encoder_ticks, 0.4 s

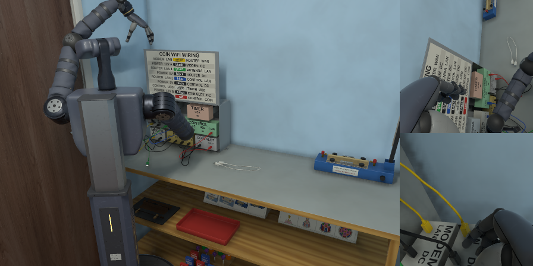R joints 46 16 -39 80 24 -59 -35, 713 -112 916, 54 -33 -77, 52 85 0, 15, tips 16 26 124, 16 69 125, 7 43 73, -10 40 66, -21 39 59. L joints 143 -3 -85 42 -46 96 156, 423 -93 1450, 15 16 -97, -13 98 15, 96, tips 15 12 123, 21 -106 124, 4 -106 125, -13 -107 122, -28 -104 102. Torso joints 702. Base. Camera -1350 -373 1599, 94 -1 -35, -2 -100 -3
2574,2234,1600,2962,2319,1380,1654,15,16,26,124,16,69,125,7,43,73,-10,40,66,-21,39,59,3672,2011,1078,2531,1519,3142,3826,96,15,12,123,21,-106,124,4,-106,125,-13,-107,122,-28,-104,102,702,0,0,2048

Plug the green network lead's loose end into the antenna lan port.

2622,2202,1652,2932,2435,1225,1712,15,16,26,124,15,69,125,7,44,74,-10,41,65,-21,39,59,3672,2011,1078,2531,1519,3142,3826,96,15,12,123,21,-106,124,4,-106,125,-13,-107,122,-28,-104,102,702,0,0,2048
